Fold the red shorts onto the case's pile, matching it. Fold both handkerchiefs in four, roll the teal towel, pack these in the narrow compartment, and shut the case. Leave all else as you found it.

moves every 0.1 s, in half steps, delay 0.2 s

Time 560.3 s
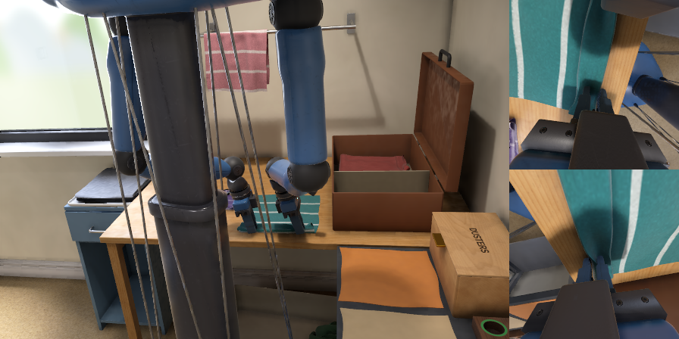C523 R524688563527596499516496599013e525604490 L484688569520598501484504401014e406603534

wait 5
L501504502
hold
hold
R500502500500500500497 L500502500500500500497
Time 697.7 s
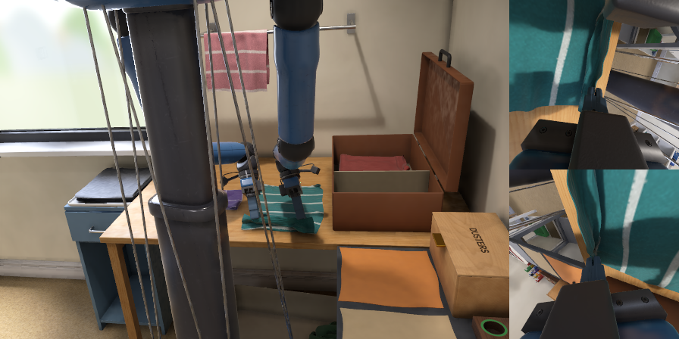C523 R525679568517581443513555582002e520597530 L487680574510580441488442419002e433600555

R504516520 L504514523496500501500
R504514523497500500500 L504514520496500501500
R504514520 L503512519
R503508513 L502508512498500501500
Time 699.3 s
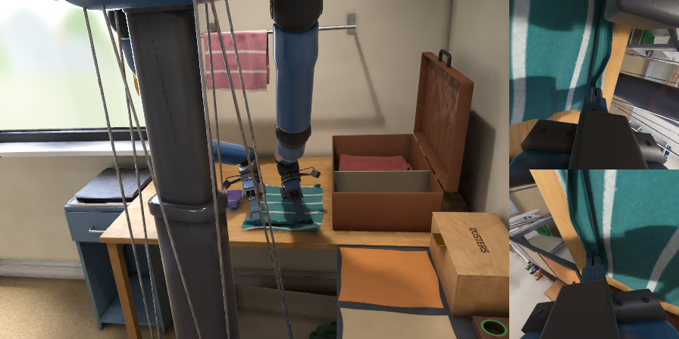C523 R526684572517578440513559580002e520593541 L488684578509576436488437423009e439597563

R501496504500500500525 L501496504502500499506
R500496503503500500500 L500496503
R501496504 L500496503503500500500
R502496512507500499500 L502496512507500499500
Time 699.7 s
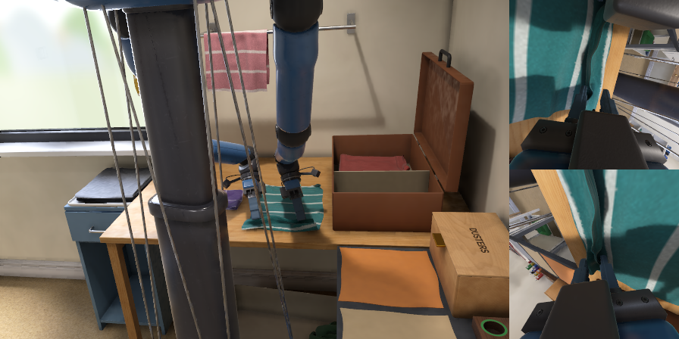C523 R526683573517579440513558580028e520594540 L488683579510577437487438423028e438598562

R504498520510500497500 L504498520510500500500
R504498523512500498500 L505498525512500498500
R505498525512500498503 L506498526512500498503
R505498525512500498500 L503498526512500498500
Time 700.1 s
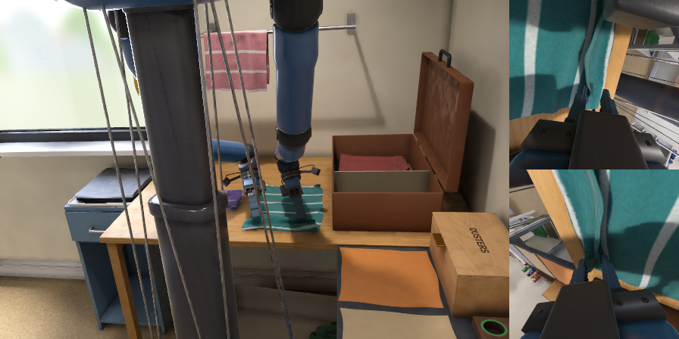C523 R526683576518582445513553584028e520594539 L488683582510580441487442419028e438598562

R504494523512500498500 L504494523513500497500
R503484516513500497500 L502484514516500497500
R501472507513500497505 L501472507517500496500
R500466503514498498500 L501466502517500496500
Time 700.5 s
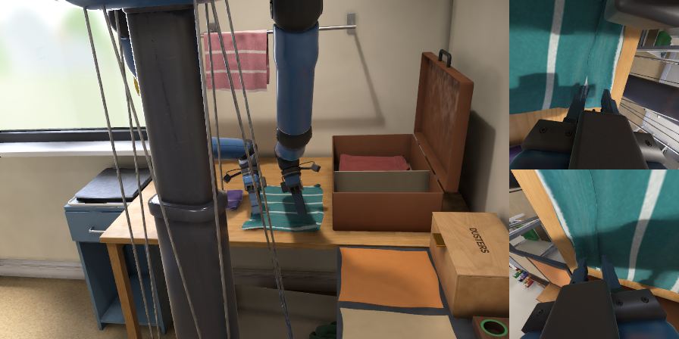C523 R527682581519586453514545588031e520595536 L489682587512585449486451414031e436599560

R500466497514498498500 L500468497519500497500
R497476484517500496500 L497476484522500498500
R494484471520500496500 L496484470523500496503
R493486464520500496500 L493486464523500496500
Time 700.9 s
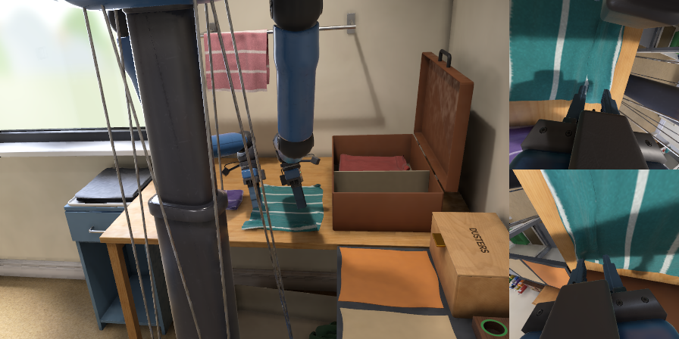C523 R527675581520591463514534593033e520599524 L489675587514592462485464408031e429601550

R494488461522500495500 L492488462523500496500
R495496460523500496500 L494494461525500495500
R494502461523500496503 L494502461525500495500
R494506461525500495500 L494506461525500495500
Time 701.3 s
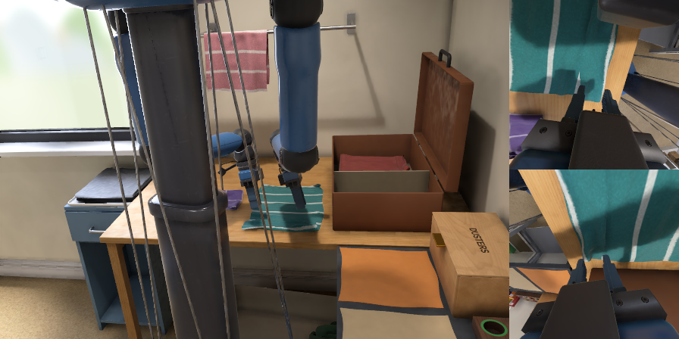C523 R526672574523595479515518597033e521602506 L488672580516597479485482403034e418602539

R493506464523500496500 L493506464522500495500
R496504477514500498500 L496502477513500497500
hold
hold
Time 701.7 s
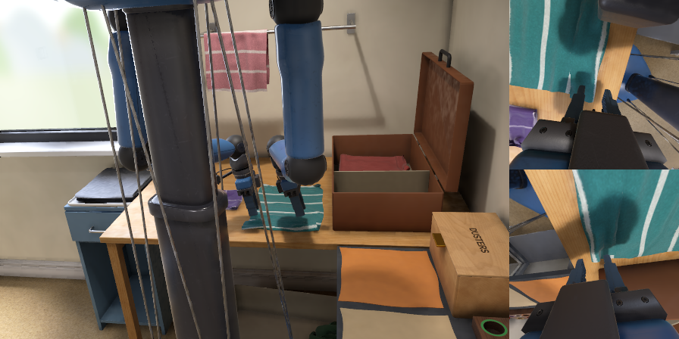C523 R525673565526597495515501599036e524601490 L486673571519598496484499401034e407600534

hold
hold
hold
hold
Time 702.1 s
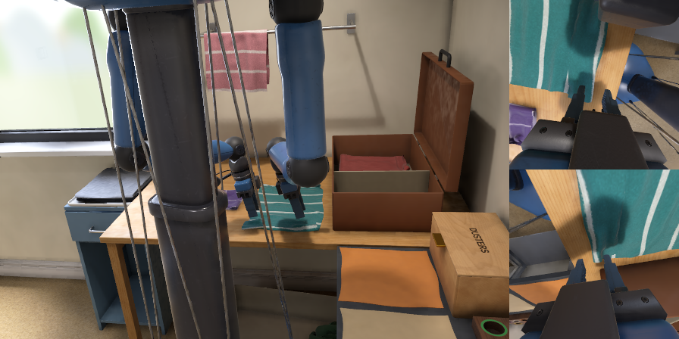C523 R525673565526597496515500599036e524601490 L487673572519598497484500401034e407600534

hold
hold
R500510503500500500503 L500510503500500500504
R498520507502502499505 L499522506502500499507
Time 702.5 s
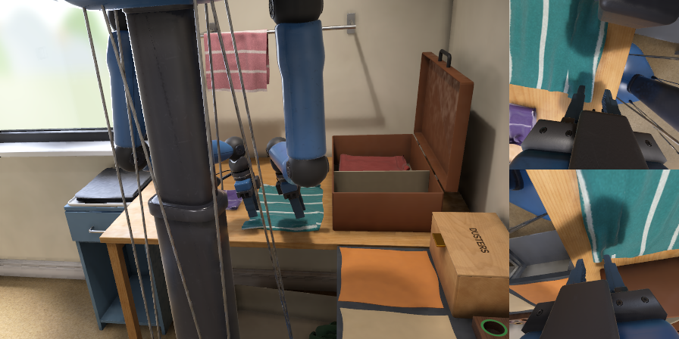C523 R525673565526597496515500599036e524601490 L487673571519598497484500401034e408600534

R498522507 L499524508
R498522507501500502503 L499524508503500500510
R498524507501500502500 L499524506
R499524506 L499522506
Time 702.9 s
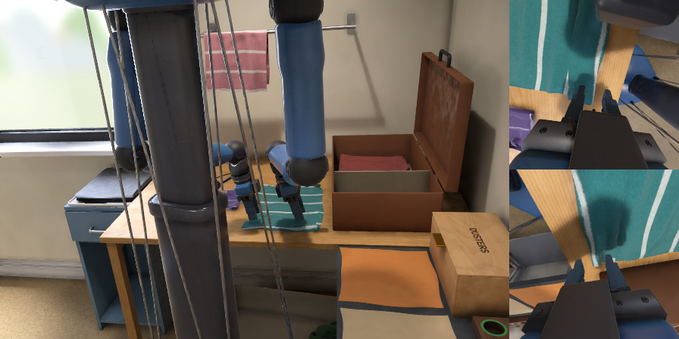C523 R524677567526596497516499599044e524601493 L486677573519598498484501401034e409600534

R498524504503500500500 L499524506
R500524503 L501526502503500500500
R500524500502500499500 L500524500
R500522500503500500500 L500522500
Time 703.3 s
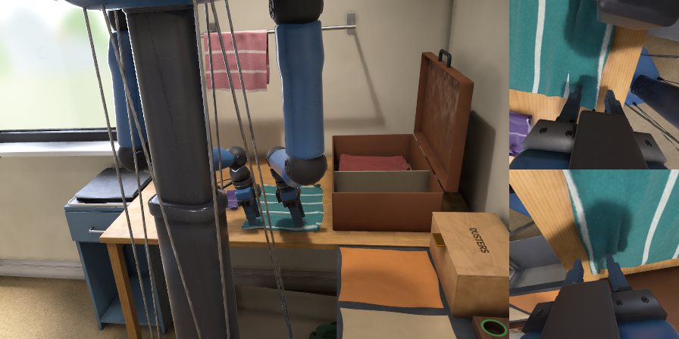C523 R524683568526597498516498599044e523601494 L487684574519598499484502401044e410601535

R500514500503500500500 L500514500502500499500
hold
hold
hold
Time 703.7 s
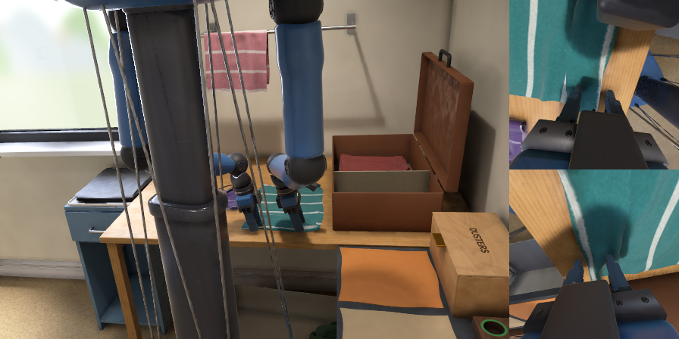C523 R524687568526597499516497599044e523601495 L486687574519598500484503401044e411601535

R500500500
R500502500 L500500500
L500502500
R500502500
hold
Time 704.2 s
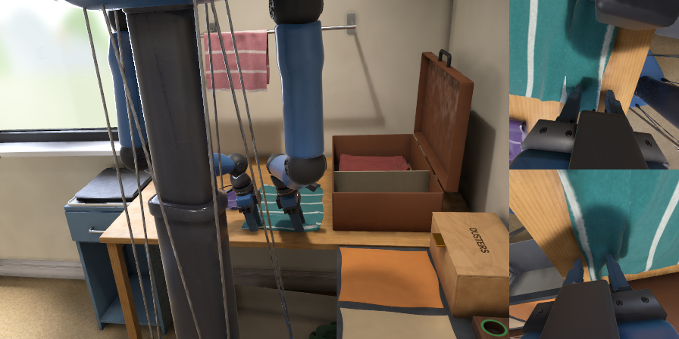C523 R524687568526597499516496599044e523601495 L486687574520598500484503401044e411601535

hold
R502502499 L500500500
L500502500
hold
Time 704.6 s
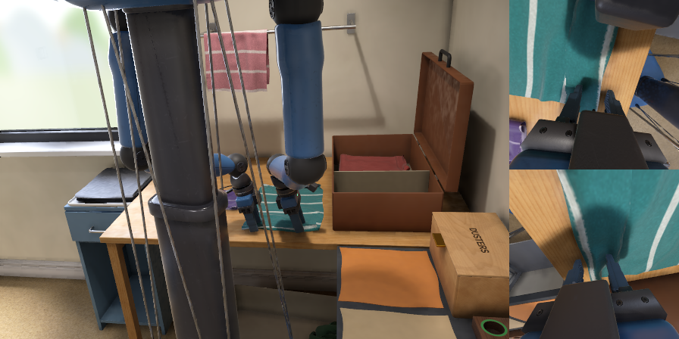C523 R524687568526597499516496599044e523601495 L486687574520598500484503401044e411601535

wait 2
R500500500500500500496 L500500500500500500495
hold
R500502500
L501500502
L501502502
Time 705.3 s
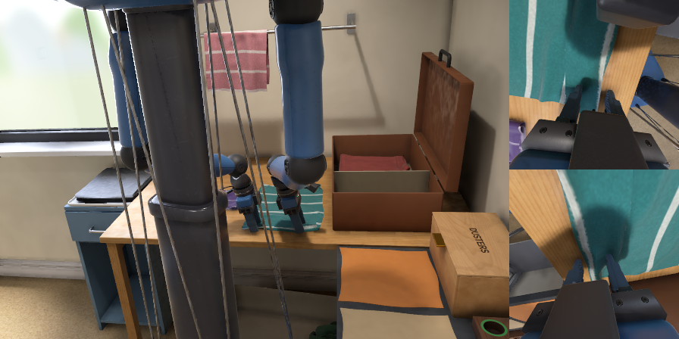C523 R524688568526597499516496599040e523601495 L486687574520598500484503401040e411601536

hold
R500500500500500500496 L499500498500500500496
hold
R500500500500500500497 L500502500
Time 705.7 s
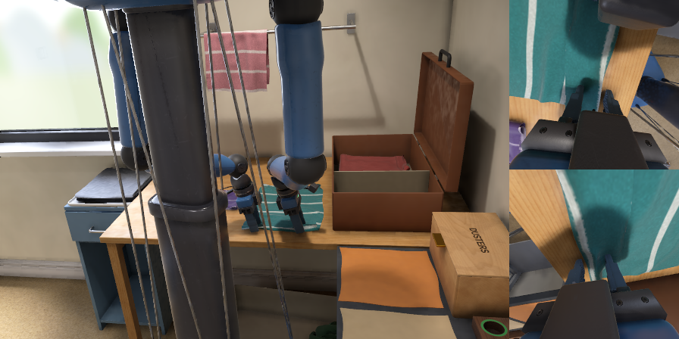C523 R524688568526597499516496599036e523601495 L487688574520598500484503401035e411601536

hold
R500502500
hold
R502502499500500500496 L502502499500500500496
hold
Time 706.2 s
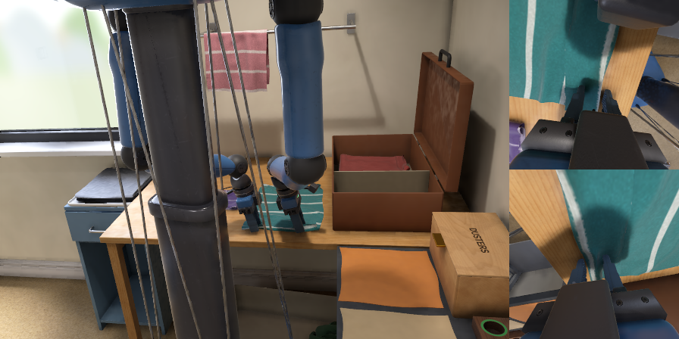C523 R524688568526597499516496599033e523601495 L487688574520598500484503401035e411601536

R500502500500500500497 L500500500
L500500500500500500497
L500502500
hold
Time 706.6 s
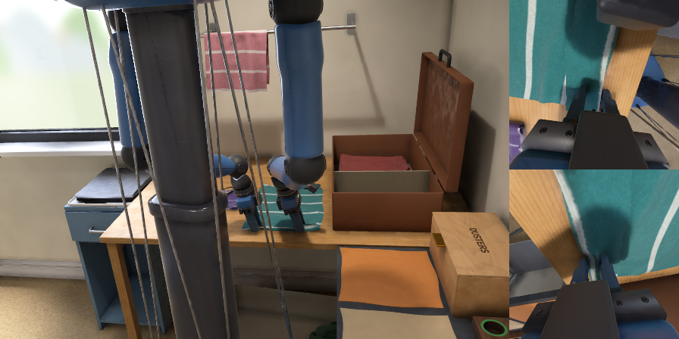C523 R524688568526597499516496599026e523601495 L487688574520598500484503401028e411601536

R500502500500500500497 L500502500500500500496
hold
L500504500498500501497
hold
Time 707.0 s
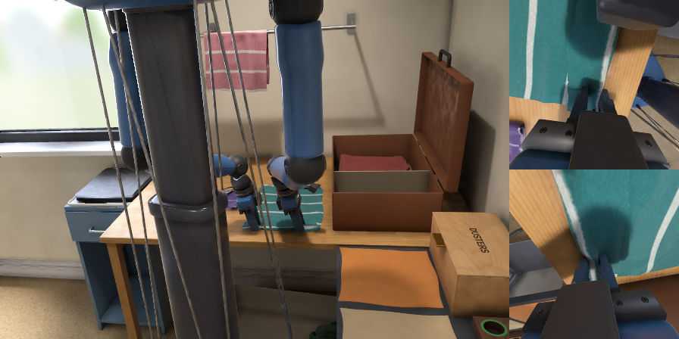C523 R524688568526597499516496599023e523601495 L487688574520598501484504401024e411601536

hold
R503504500
R503502500500500500496 L499502498500500500497
R500502500
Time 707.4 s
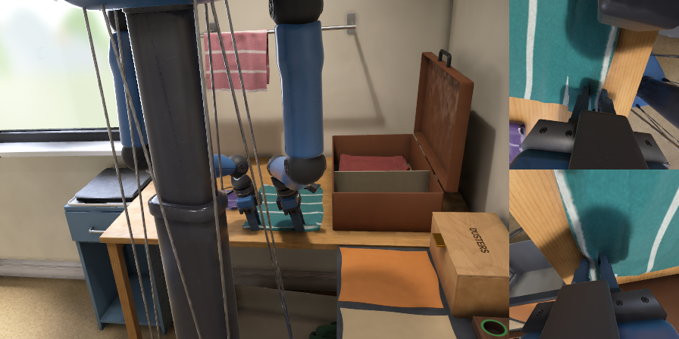C523 R524688568526597499516496599023e523601495 L487688574519598500484504401021e412601536

L500504500
hold
R502504499500500500497
hold
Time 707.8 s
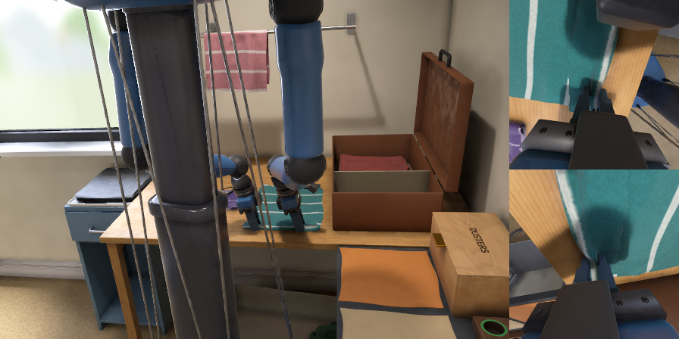C523 R524688568526597499516496599020e523601495 L487688574519598501484504401018e412601536

hold
hold
R502502499499500498496 L499504498499500498496
hold
R500504500500500500500
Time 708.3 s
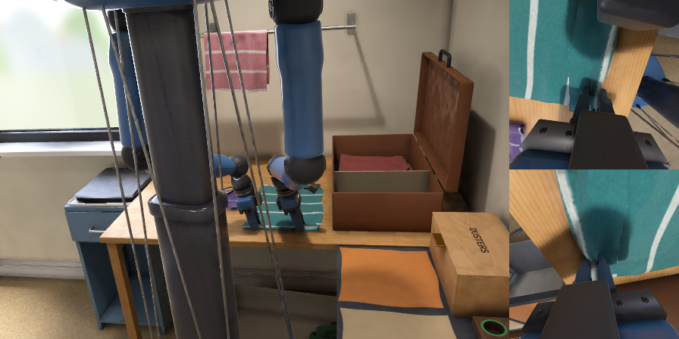C523 R524688568526597499516496599013e523601495 L487688574519598501484504401018e411601536

L500504500498500501505
hold
L500504500
L500502500500500500490
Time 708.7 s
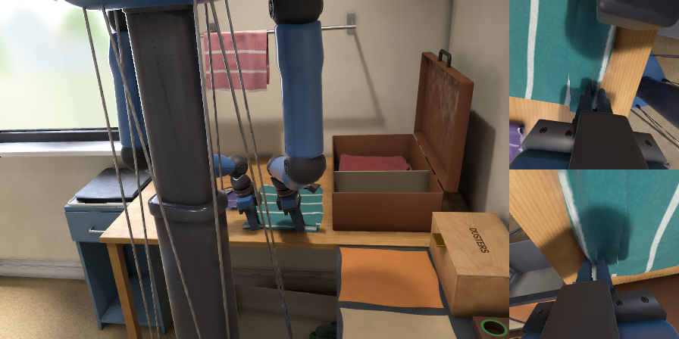C523 R524688568526597499516496599013e523601495 L487688574519598500484503401013e412601536

L500502500500500500493
R500500500 L500500500500500500504
hold
hold
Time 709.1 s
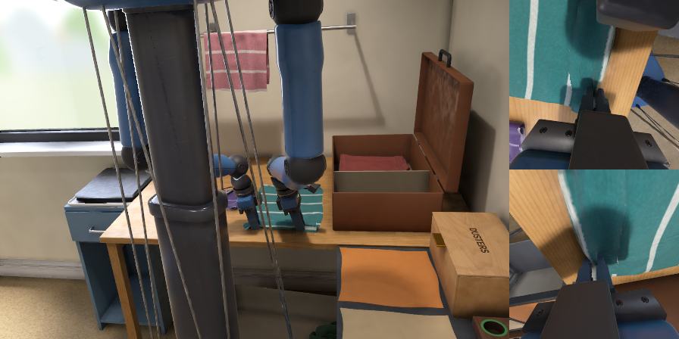C523 R524688568526597499516496599013e523601495 L487688574519598500484504401008e411601536

hold
hold
R500500500500500500496 L500498500500500500497
R500498500 L500498500500500500505
hold
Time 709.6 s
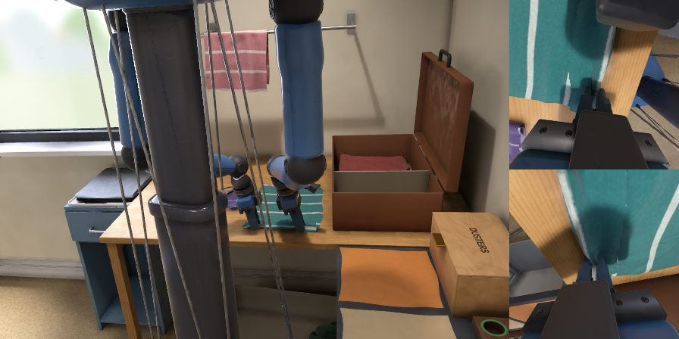C523 R524688568526597499516496599013e523601495 L487688574519598500484503401013e411601536

L501498502500500500505
R500500500500500500497
L500500500
R500500500500500500497
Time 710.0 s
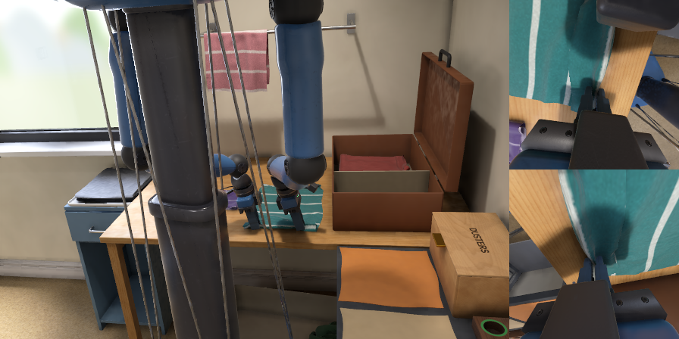C523 R524687568526597499516496599003e523601495 L487688574519598500484503401011e412601536

hold
hold
R500498490500500500505 L498496491
R497494481 L496492483
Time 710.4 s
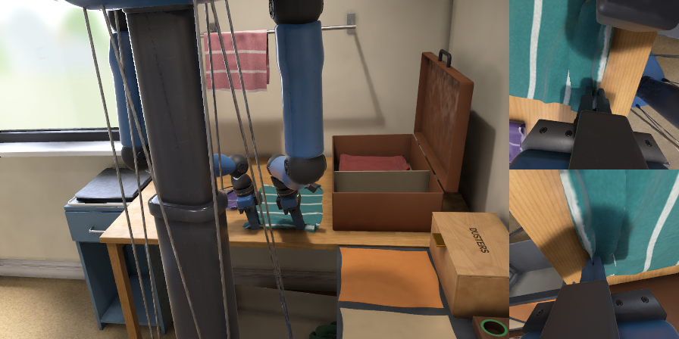C523 R524687568526597499516496599002e523601495 L487688574519598500484503401011e411601536

R496492477 L495490478
R495492478 L495492475
R495492478 L494492477
R496492480 L495492478
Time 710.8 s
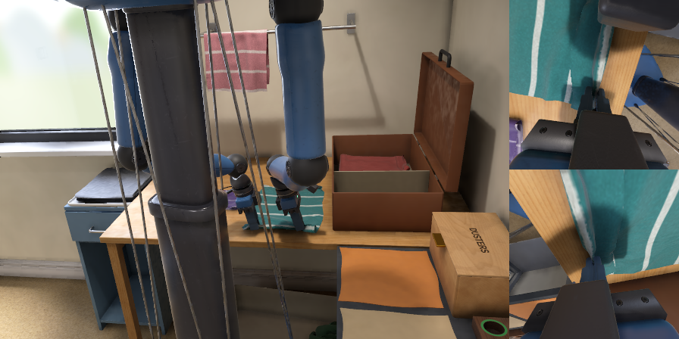C523 R524686563526597499516496599003e524601491 L486686570519598501484504401011e408600535

R498492478 L496492480
R498492478 L496492480
R497492481497498500500 L496490480497500500500
R497492484493498501500 L497490484493500501500
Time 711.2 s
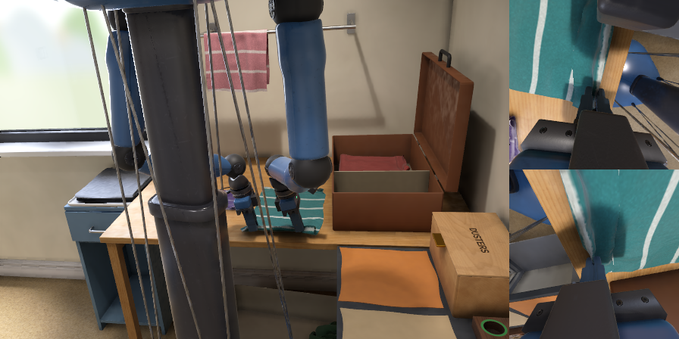C523 R523684558526597499516497599003e526600486 L485684564519598500484503401011e405600534

R497488490487500503500 L497490490487500503500
R501486494481500503500 L501488494481500503500
R503486500477500504500 L502486499477500504500
R503486503474500503500 L503486503474500506500
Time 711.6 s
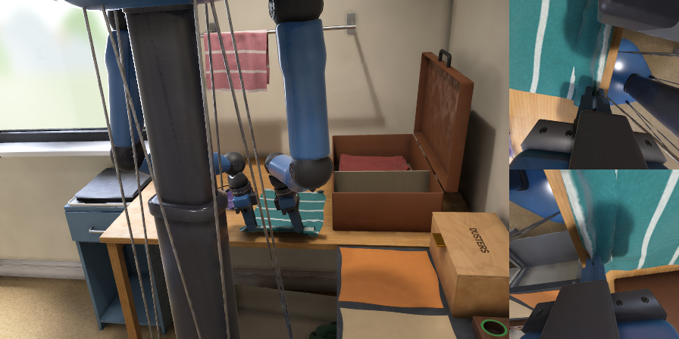C523 R522682556525596491515505599003e525600488 L485682562518598492484494401011e405600534

R504486505473500505500 L502486506474500506500
R502488506473500505500 L502488506473500505500
R503492510473500505500 L503490510473500505500
R506494516471500503500 L503494516474500506500
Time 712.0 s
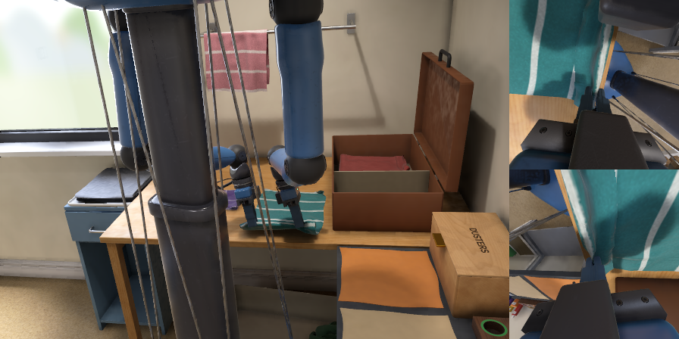C523 R523679557521594472515525596003e522602498 L485679563515595472485474405011e413601536

R507496521473500505500 L504496520474502506500
R506496523474500503500 L505498522473500505500
R506498523474500503500 L506498523474500506500
R505500522477500504500 L506500523475500505500
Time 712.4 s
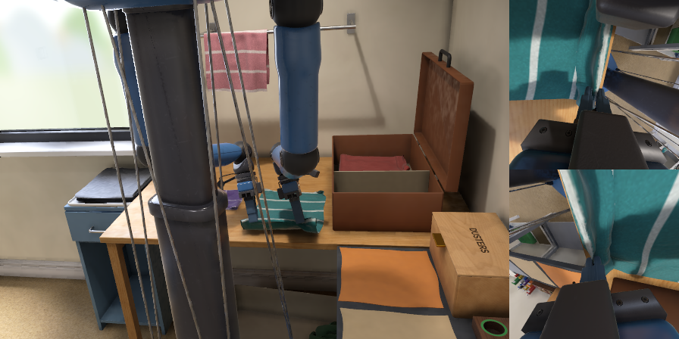C523 R524678561519586453514545588003e521601514 L486678567512587453486454412010e423602544

R507504521481500503500 L505504522477500504500
R507508521487500503500 L505508519481500503500
R505510519491500502500 L505510519484500503500
R504512517494500499500 L504512517487500503500
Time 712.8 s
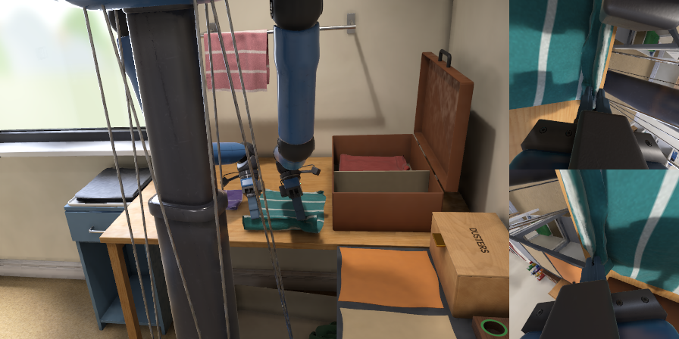C523 R525679567516578440512559580003e520598529 L488679573510577437488438423010e433600555

R504512515497500500500 L503512516
R504510515 L503510513498500501500
R503510513 L503510513
R503510510503500500500 L502510512503502500500
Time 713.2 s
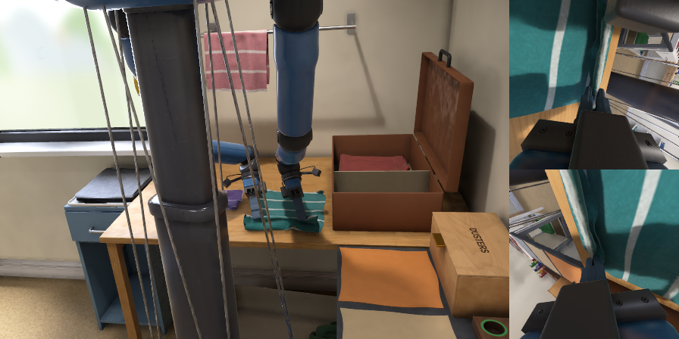C523 R526682570516577438512561578003e520595538 L489681576509574433489434426010e439598562

R503510510504500499500 L503510510
R503510510 L502512509504500499500
R502506506
hold
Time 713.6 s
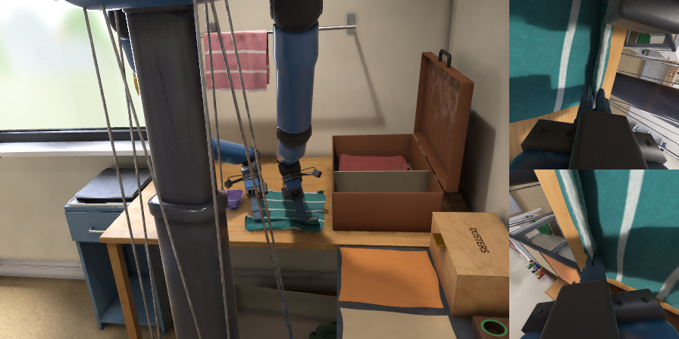C523 R527684572517578440513559580003e520593542 L489684578508575434488435425010e441596565

hold
hold
hold
R500500503503500500514 L501498504502500499510
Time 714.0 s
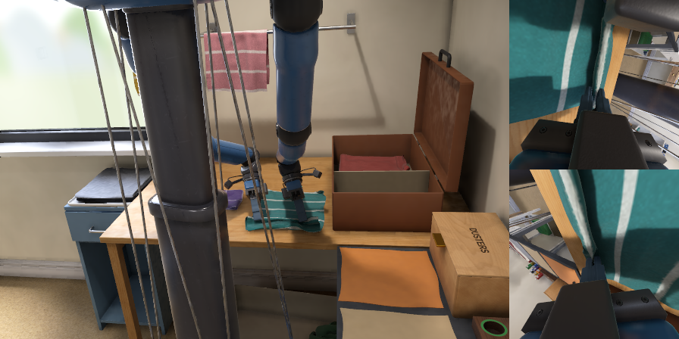C523 R527684572517578440513559580003e520593542 L489684578509575435488436424010e441596565

R499498506504500499520 L501498507502500499512
R501498504504500499500 L501498507504500499500
R501496504504500499525 L501496504504500499517
R500496503504500499500 L501496502504500499500
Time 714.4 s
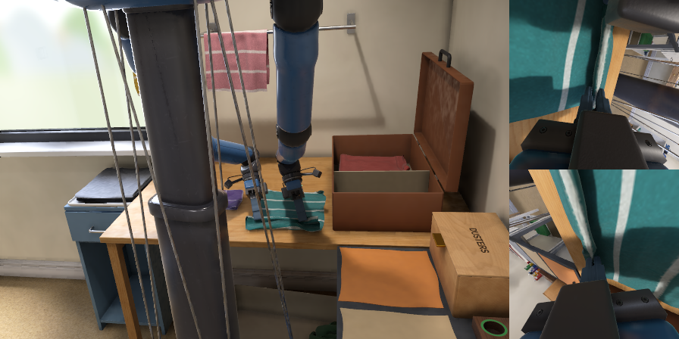C523 R527684573517579442513557581014e520593541 L489684579509576436488437423013e440597565

R500496503507500499500 L501496504506500501500
R502498509509500498500 L502498512512500498500
R503500519512500498500 L504500517517500496500
R504500523513500497500 L504500520519500497500
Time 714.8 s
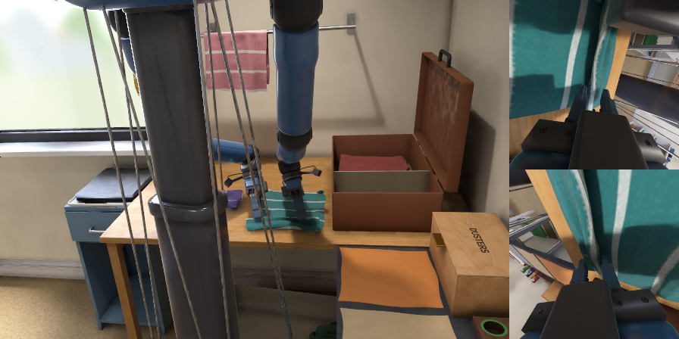C523 R527683574518582446513552584028e520595537 L490683581510580441487442420027e439598562

R504500523513500497503 L502500522519500497503
R502500522514498498500 L504500523520500496500
R504498520514498498500 L504498520519500497500
R504486515513500497500 L504484515516500497500
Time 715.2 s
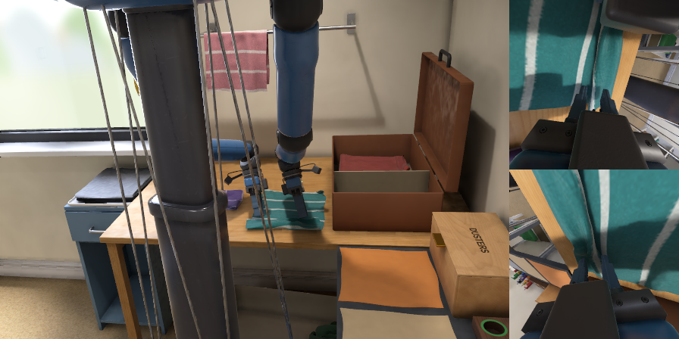C523 R528683580519587455514543589028e520596535 L490683586512587453486455412030e436599558

R502470509513500497500 L501470507516500497500
R501464504514500498500 L500464503513500497500
R500464500514500498500 L498466501513500497500
R497472484516500497500 L498474486516500497500
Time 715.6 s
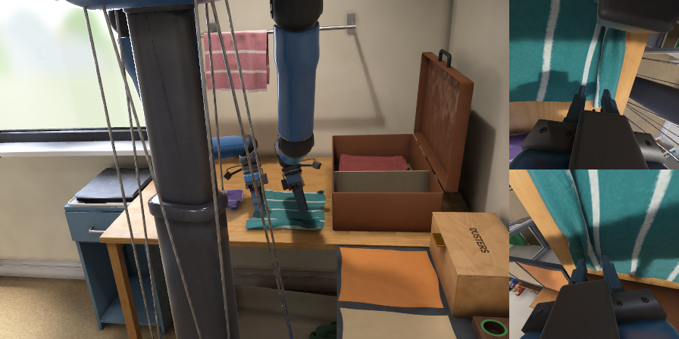C523 R528678582521591464514533593031e520598528 L491678588514592464485466407030e431600553

R494480468517500496500 L496480470519500497500
R494484461519500497500 L494482461520500496500
R492486460520500496500 L492484460520500496500
R494494461520500496500 L492494460520500496500
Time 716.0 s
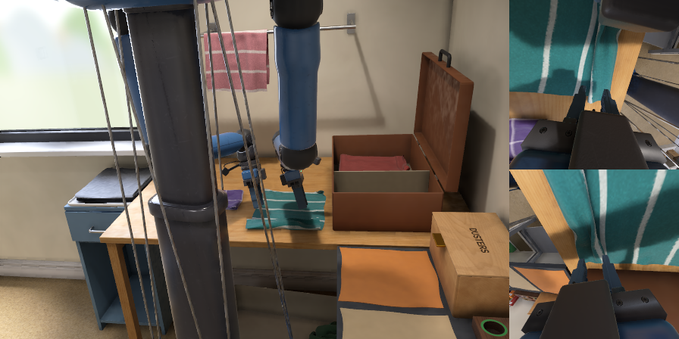C523 R527673577522595477515520597031e521601512 L490673583516596477485479403030e423602543

R493502464520500496500 L495502463520500496500
R495506465519500497500 L495506465519500497500
R494506468519500497500 L494506468517500496500
R496502480 L497502481510500497500
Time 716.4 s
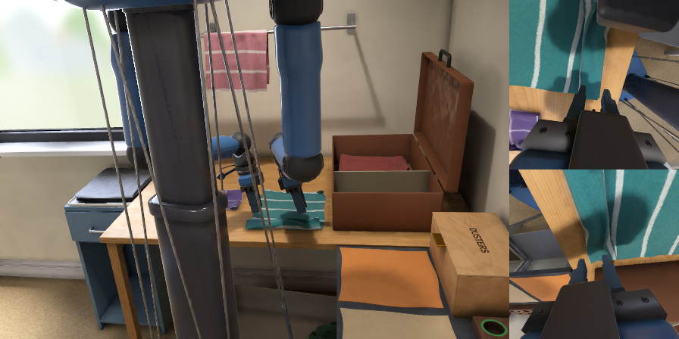C523 R526673568525596492515505599031e523601496 L489673574518598492484495401030e412601536

R499500493
L500500500500500500500
R500502503500500500500
hold
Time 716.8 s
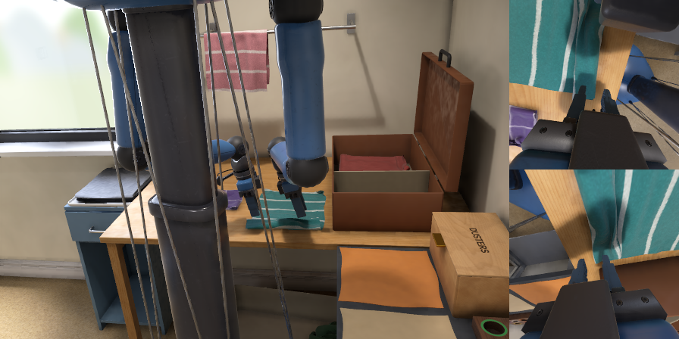C523 R526673566526597496515500599031e524601491 L488673572519598497484500401030e409601535

R501500502500500500496 L500500503500500500496
R507502515496500501500 L502502514496500501500
R512504534490500500500 L505506527490500500500
R514506543487500503500 L507508536487500503496
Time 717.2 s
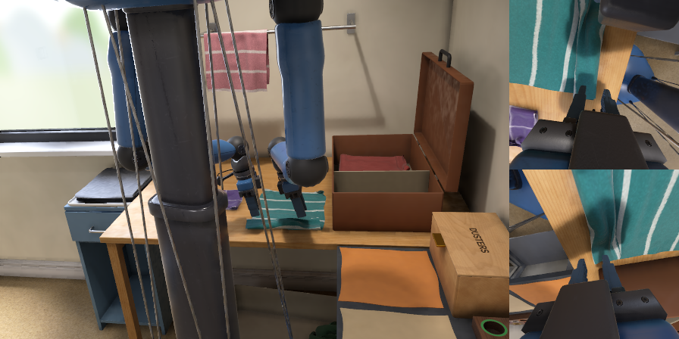C523 R527674568525597494515502599031e523601493 L488673574519598495484497401026e410601535

R516508544487502503500 L508508538487500503496
R517508543488502502496 L507508536488500502496
R513506538488500502500 L504508533490500503496
R509510529490500500496 L504512523490500503496
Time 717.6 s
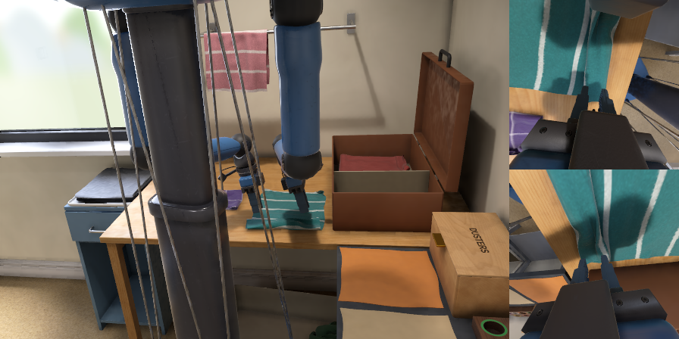C523 R530675578523596485516512598023e521602507 L490675582517597485484488402018e419602540

R504516520490500500500 L503516516491500502496
R503520516491500502496 L502520514491500502496
R504520517491500502500 L503520513491500502496
R503520519491500502496 L502520514491500502497
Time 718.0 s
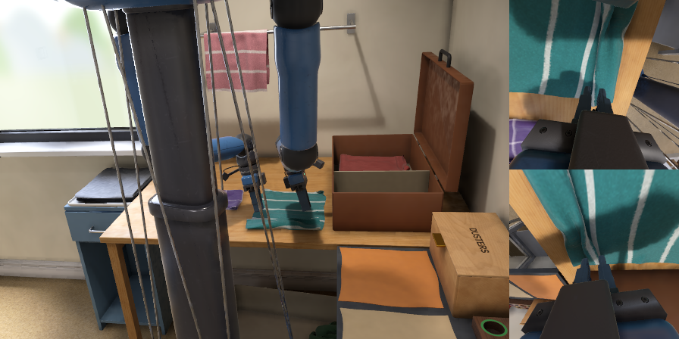C523 R531679582523595478516519597015e521600518 L490679586516596479485481403012e425602545

R501518517493500501500 L502520514493500501497
R502520509496500501497 L502520509
R500522503 L500522500
R499522498 L499522498500500500500
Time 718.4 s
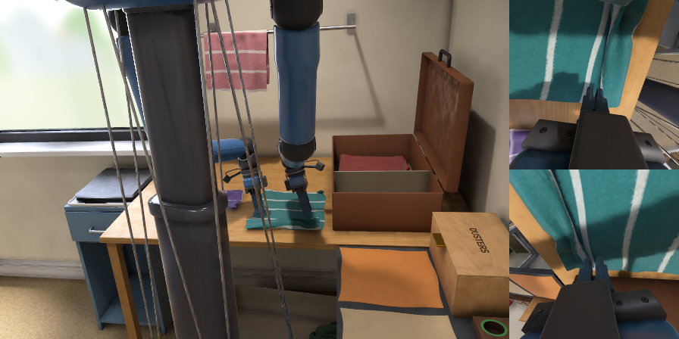C523 R532684585522594473516524596005e521598527 L491684588515595474485476404005e429601550

R499520498502500499504 L499520498
R500512497 L500512500
R499502496503498500510 L500504500500500500504
R499500493 L500502500500500500504
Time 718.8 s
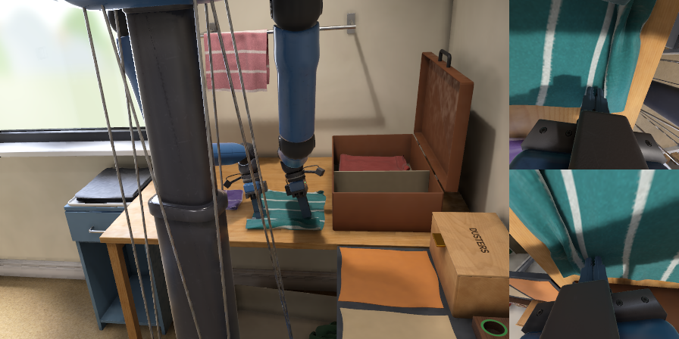C523 R532687585522594473516524596007e521598529 L491687588515595473485476404005e430601551

R498502491502500499504
R499500493502500499500 L500502497500500500497
R501502494504500499505 L500500497502500499503
R501502494 L499500496
